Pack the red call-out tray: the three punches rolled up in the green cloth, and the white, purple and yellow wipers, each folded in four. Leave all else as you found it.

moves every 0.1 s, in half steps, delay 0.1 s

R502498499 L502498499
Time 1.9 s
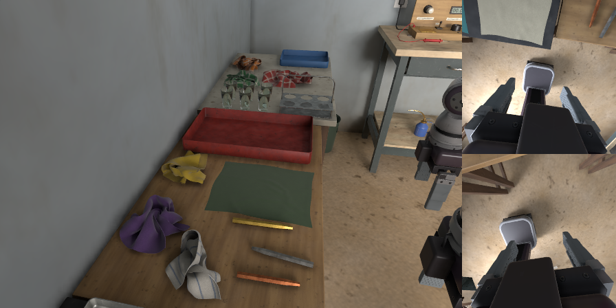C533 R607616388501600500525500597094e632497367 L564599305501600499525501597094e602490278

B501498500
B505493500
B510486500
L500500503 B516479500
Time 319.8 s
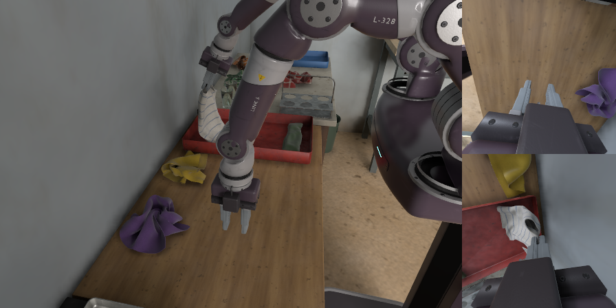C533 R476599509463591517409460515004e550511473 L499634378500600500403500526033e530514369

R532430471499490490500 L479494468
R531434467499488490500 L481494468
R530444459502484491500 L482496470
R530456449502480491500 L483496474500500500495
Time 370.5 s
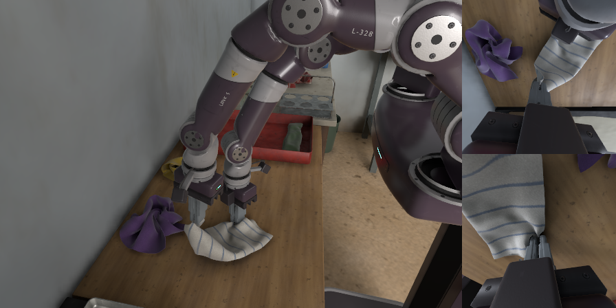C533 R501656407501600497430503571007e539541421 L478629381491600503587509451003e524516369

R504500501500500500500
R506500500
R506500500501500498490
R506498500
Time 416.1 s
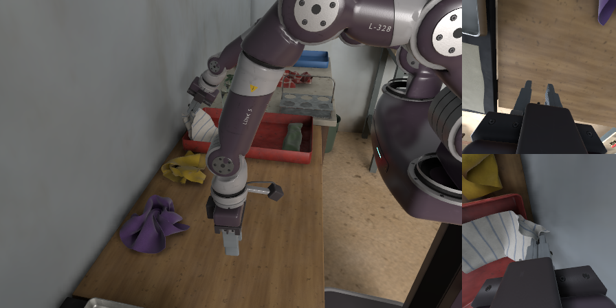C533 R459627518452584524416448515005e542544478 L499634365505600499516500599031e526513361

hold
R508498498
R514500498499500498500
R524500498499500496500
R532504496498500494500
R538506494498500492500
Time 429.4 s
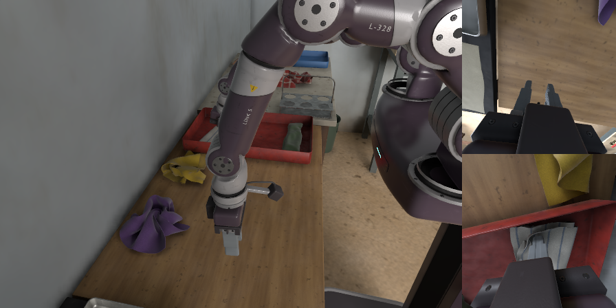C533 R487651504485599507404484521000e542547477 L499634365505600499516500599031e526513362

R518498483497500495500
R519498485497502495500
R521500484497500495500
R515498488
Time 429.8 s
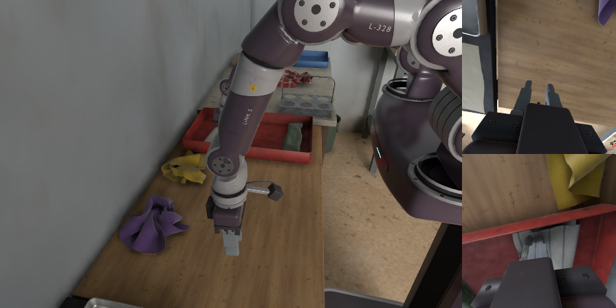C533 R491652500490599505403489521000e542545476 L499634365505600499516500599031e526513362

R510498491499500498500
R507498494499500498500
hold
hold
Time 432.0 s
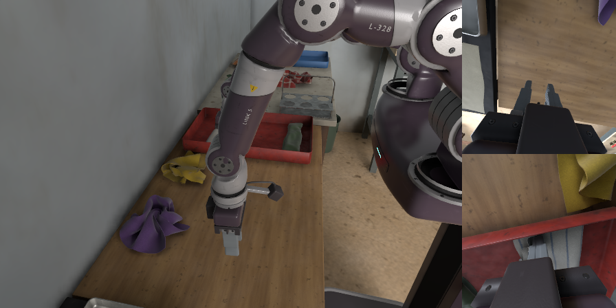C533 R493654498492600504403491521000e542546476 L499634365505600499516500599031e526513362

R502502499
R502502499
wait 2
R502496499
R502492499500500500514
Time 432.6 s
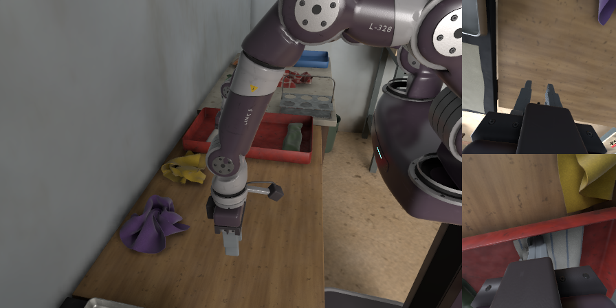C533 R493654498492600504403491521000e542547476 L499634365505600499516500599031e526513362

R501484498500500500507
R503472497501500502509
R504464499501502502500
R507460502501502502505
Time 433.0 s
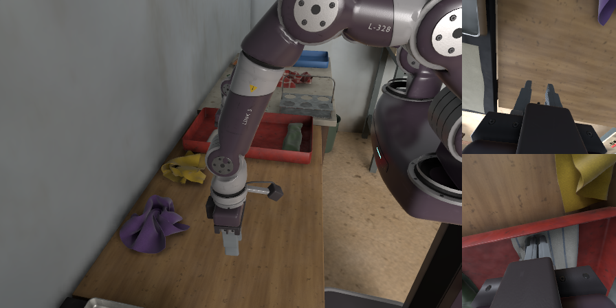C533 R493652498492600504403491521006e542543476 L498634365505600499516500599031e526513362

R511458510501504502500
R515456519501508502506
R522456527500512500500
R525454533500512500505
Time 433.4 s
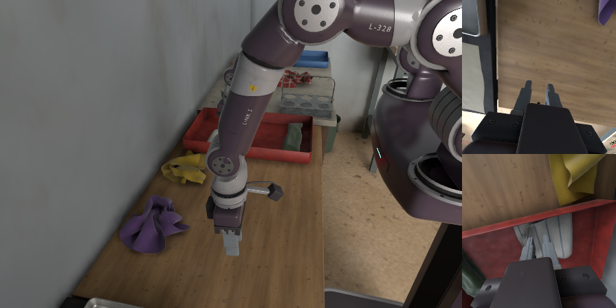C533 R494643499490599504403489524019e544535476 L499634365505600499516500599031e526513362

R529452538502514501500
R531452539502516501504
R528458536501514502500
R524464529501512502500
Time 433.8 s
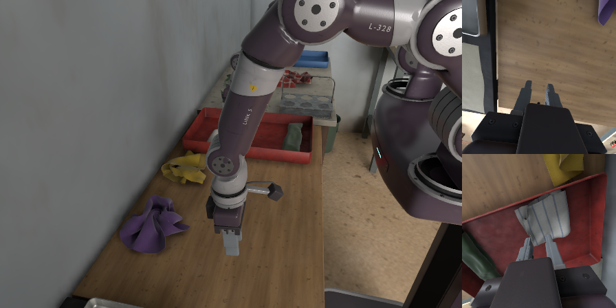C533 R500633508489599507407487535028e549526480 L499634365505600499516500599031e526513362

R518474520500508500500
R512482513500506500500
hold
R502496501500500500503
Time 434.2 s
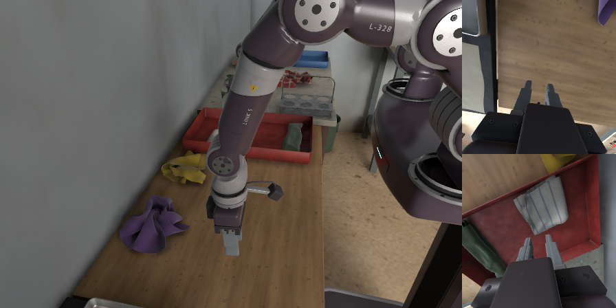C533 R504627513488599507410486541028e553521482 L499634365505600499516500599031e526513362

hold
hold
hold
R501498498
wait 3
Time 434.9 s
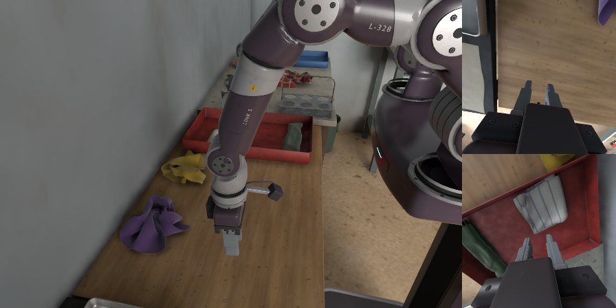C533 R504627513489599507410487541031e553521482 L499634365505600499516500599031e526513362

R499498496500504500500
R496498491499510502500
R487496483497516505500
R484496477495522505500
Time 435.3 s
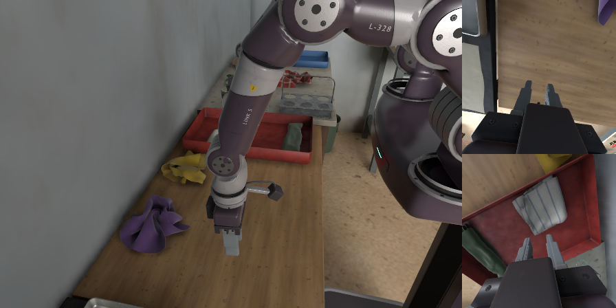C533 R503627512488599507412486546031e553521481 L499634365505600499516500599031e526513362

R478496473493530506500
R475498469494534508500
R473496468492534508500
R475496467492534508500
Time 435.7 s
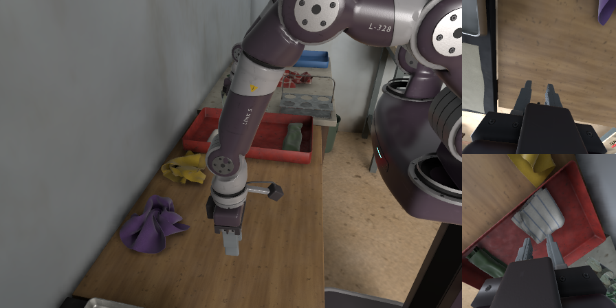C533 R499626507485599506423484562031e551521479 L499634365505600499516500599031e526513362

R475496467492534508500
R475496467492534508500
R473496468494536508500
R473496468494536508500
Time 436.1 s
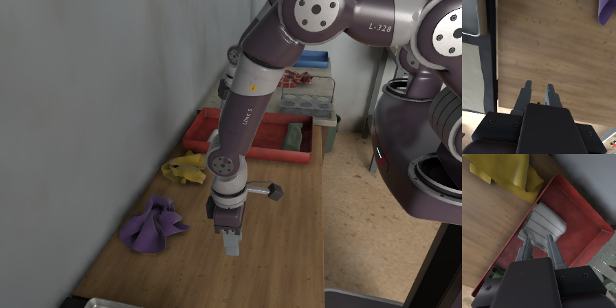C533 R493626500481598505443485581031e549521475 L499634365505600499516500599031e526513362

R473496468492534508500
R475496469492534508500
R475496467492534508500
R473496468492534510500
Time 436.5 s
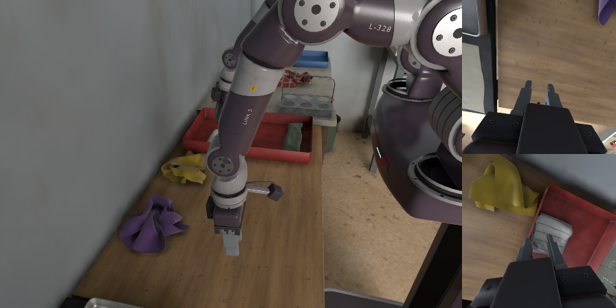C533 R486626493476597506470487595031e547522471 L499634365505600499516500599031e526513362

R473496468494534508500
R475496469494534508500
R476496473494530508500
R481496476494526508500
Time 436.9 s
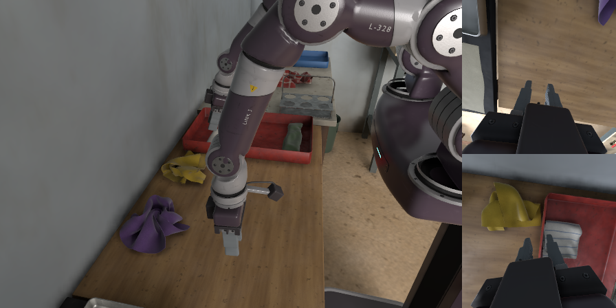C533 R480625487473596508493490599031e545522466 L499634365505600499516500599031e526513362

R487496483495518505500
R493498489497512503500
hold
hold
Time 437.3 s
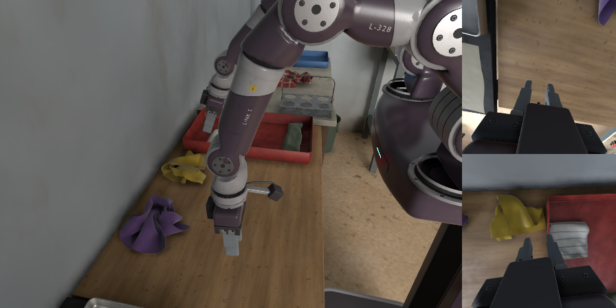C533 R477625483471595509509493599031e543523464 L499634365505600499516500599031e526513362

R502498499
hold
B501500500
B508500500
B520500500
B528500500
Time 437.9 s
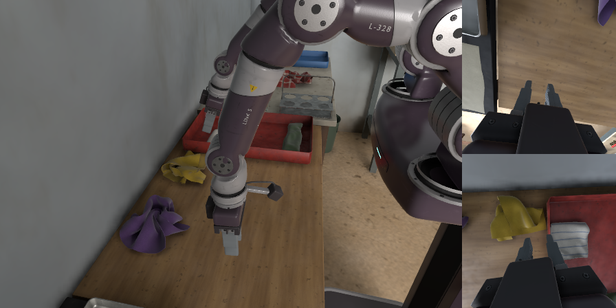C533 R476625483470595509509493599031e542523464 L498633365505600499516500599031e524513362

B527500500
B517500500
hold
hold
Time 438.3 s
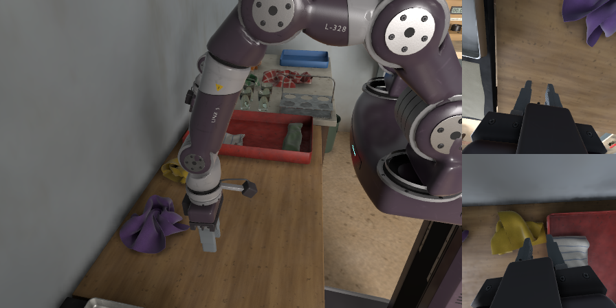C533 R464627486471595509509493599031e532523466 L486635369506600499516500599031e515513364

hold
hold
hold
hold
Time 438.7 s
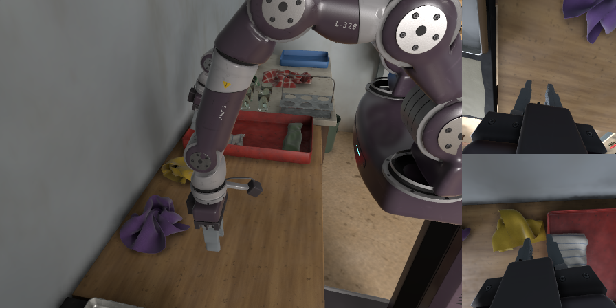C533 R467624486470595509509493599031e532523466 L488633368505600499516500599031e515513364

hold
hold
hold
R502500499500496500500
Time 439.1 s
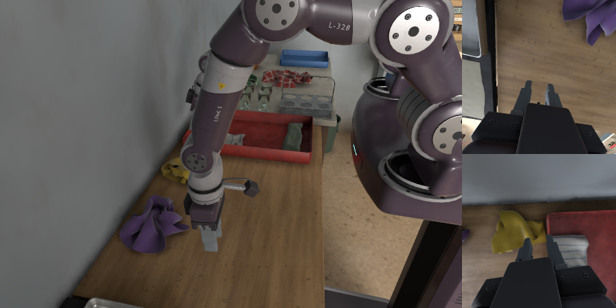C533 R466625486471595509509493599031e532523466 L488634368505600499516500599031e515513364

R502502499501492498500
R504504499503484497500
R505506497503478495497
R508508498503472495500
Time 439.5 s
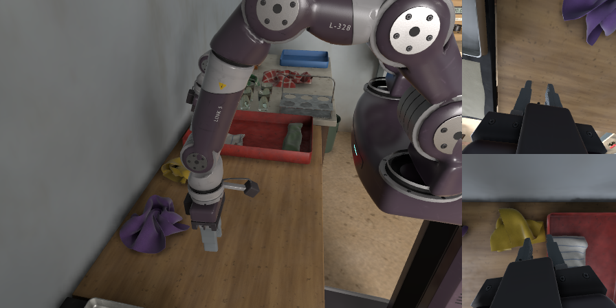C533 R466626486471595508502492600031e532524467 L487634368505600499516500599031e515513364

R506508498505468495500
R506510498505468495500
R507510496504468493500
R508508498504468493500
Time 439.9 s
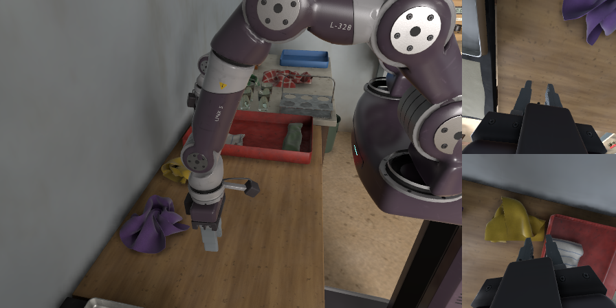C533 R467628485474596505479490597028e532526468 L488634368505600499516500599031e515513364

R508508498504466493500
R508510498505468495500
R508510498505468495497
R508510498504468493500
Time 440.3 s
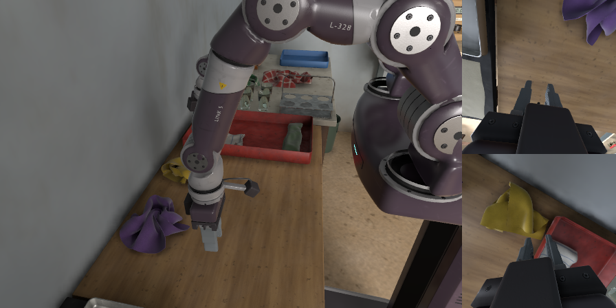C533 R468630485479598502455489589028e531528468 L488634368505600499516500599031e515513364

R508510498504466493500
R506510498505466495500
R508510498505468495500
R508508498504468493500
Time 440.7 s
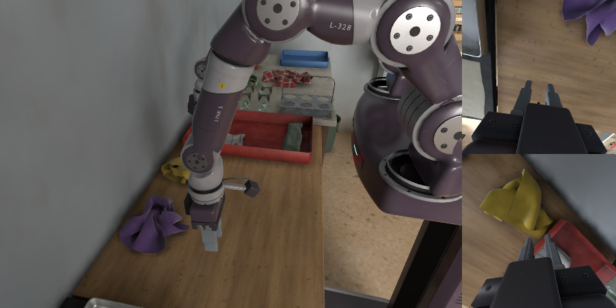C533 R469633485483599500437489576025e530531469 L488634368505600499516500599031e515513364

R508508498504468493500
R508510498505468495500
R508510498505466495497
R508510498505466495500
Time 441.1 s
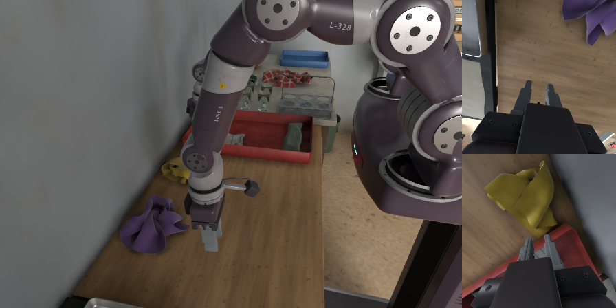C533 R471635484488599500418491556025e529534469 L488634368505600499516500599031e515513364

R508508498504468493500
R506508498505472495500
R506506498505476495500
R504504499503482497500
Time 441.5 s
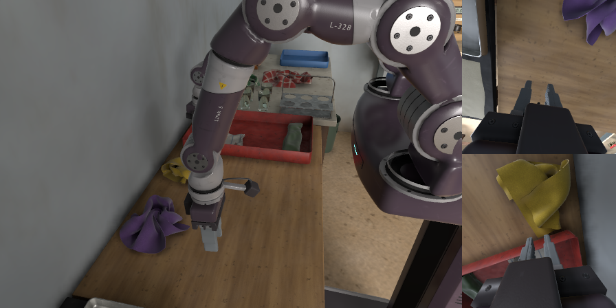C533 R472638484493600501406494534022e528537468 L488634368505600499516500599031e515513364

R504502501501488498500
hold
hold
hold
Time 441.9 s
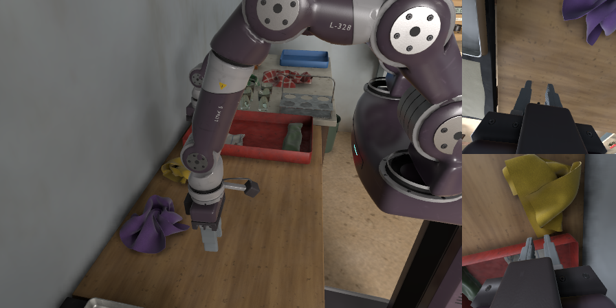C533 R472639484495600502403495525022e527538468 L488634368505600499516500599031e515513364

R502504499500498500500
R505510503500494500500
R505518505499492498500
R506522507499490498500
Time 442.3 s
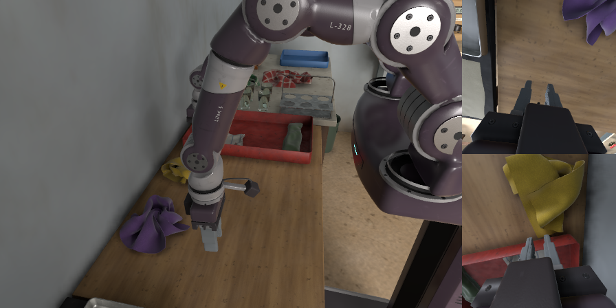C533 R472640485496600501403496522022e527539468 L488634368505600499516500599031e515513364

R506526507499492498500
R505524505500494500500
R504522501
R502520499
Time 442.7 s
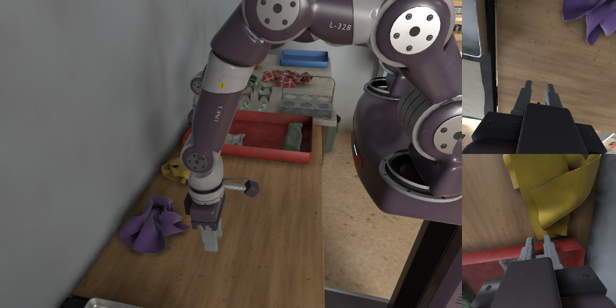C533 R473646486497600501401497517022e527544470 L488634368505600499516500599031e515513364

R500520500
R502522501
R502522501
R502520499
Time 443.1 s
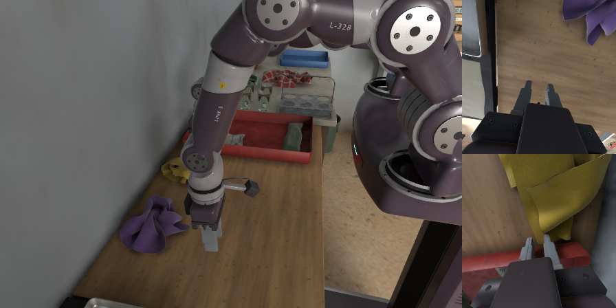C533 R473651486497600501401497517022e526549470 L488634368505600499516500599031e515513364

R502514499
R502510499
R502506499
hold
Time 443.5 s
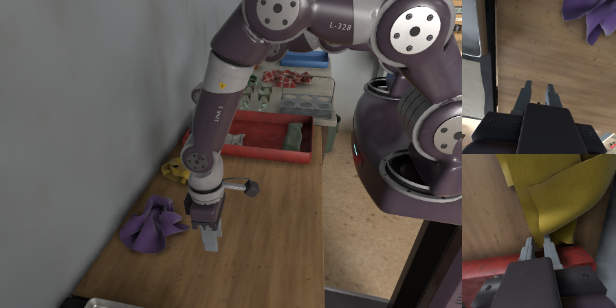C533 R473655486497600501401497517022e526553470 L488634368505600499516500599031e515513364

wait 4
R502500499
R502504499
R502504499
R502502499
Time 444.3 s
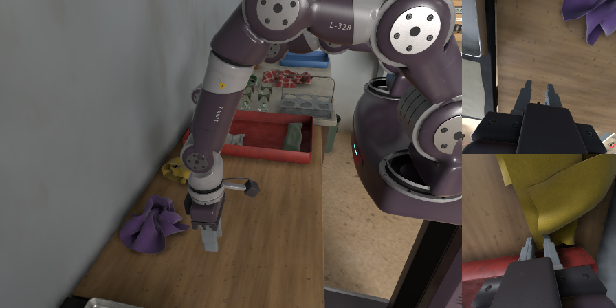C533 R473655486497600501401497517022e526554470 L488634368505600499516500599031e515513364

R502502499
R502504499
hold
hold
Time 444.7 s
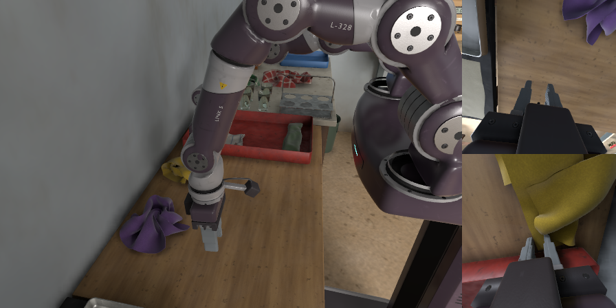C533 R473656486497600501401497517022e526554470 L488634368505600499516500599031e515513364

R502504499500500500495
R498504501
R498502501500500500494
R498502501
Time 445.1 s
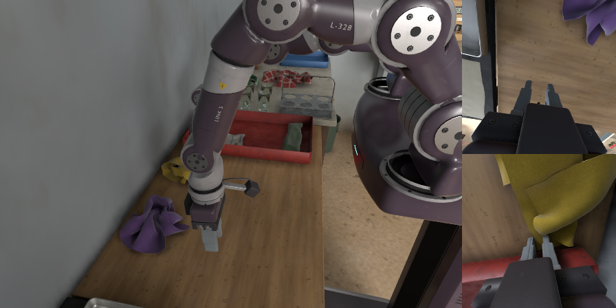C533 R473656486497600500401497517017e526555470 L488634368505600499516500599031e515513364

R498504501500500500494
R496504501500500500494
R498504501500500500495
R498504501
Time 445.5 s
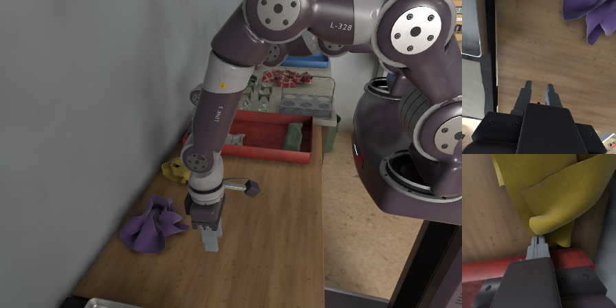C533 R471656486496600500401496517002e526556470 L488634368505600499516500599031e515513364

hold
R500502500
hold
hold
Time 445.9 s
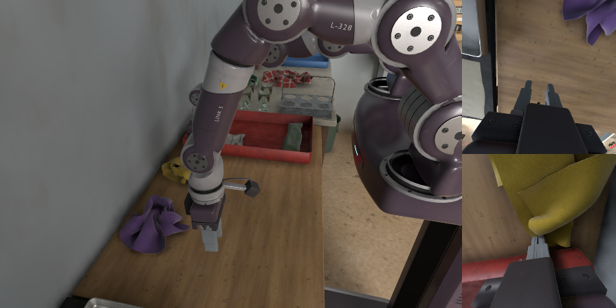C533 R471656486497600500401497517001e526557470 L488634368505600499516500599031e515513364

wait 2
R502498499
R502496499
R504490499
R503482497
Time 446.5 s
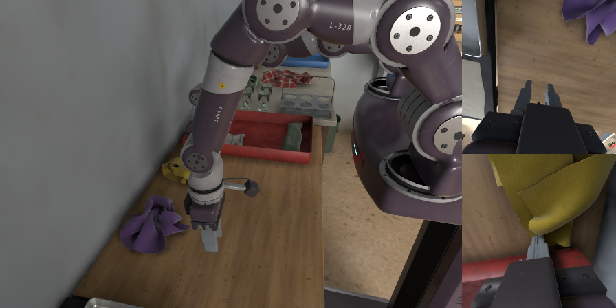C533 R471655486497600500401497517001e526556470 L487634368505600499516500599031e515513364

R505476497
R505474497
R507468494
R511466493
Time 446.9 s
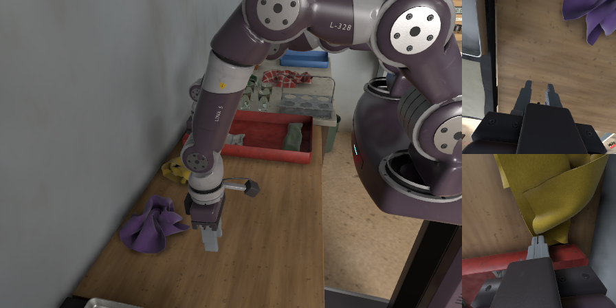C533 R471651486496600500401496517001e526551470 L488634368505600499516500599031e515513364

R516462490501502498500
R518458489
R520454489500502500500
R523454486500504500500
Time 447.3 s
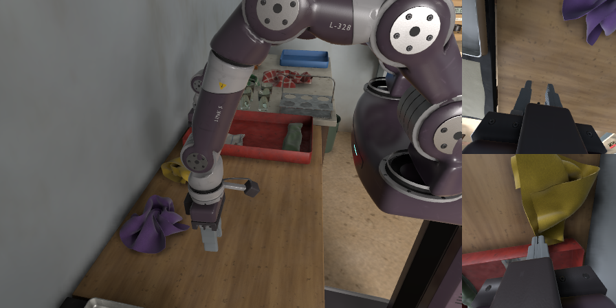C533 R474643484497600501402497518001e527542468 L488634368505600499516500599031e515513364

R525454485
R527454485499502498500
R529454484499504498500
R532454481
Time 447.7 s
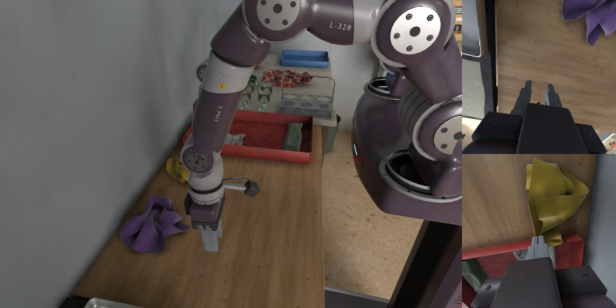C533 R479633481496600502402496520001e530529466 L488634368505600499516500599031e515513364

R536454480500504500500
R536454480
R536454478498504501500
R536454478
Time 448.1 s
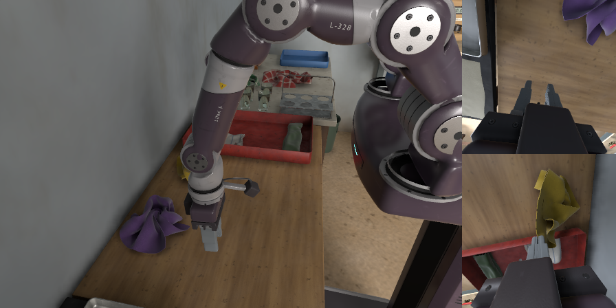C533 R486623476496600502403495522001e535517464 L488634368505600499516500599031e515513364

R532460481500502500500
R527466485500502500500
R520474489
R513482493499502498500
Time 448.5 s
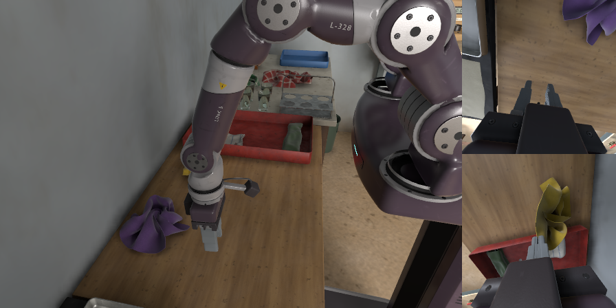C533 R492616473495600502403494524001e541508461 L488634368505600499516500599031e515513364

R507492496
hold
hold
hold
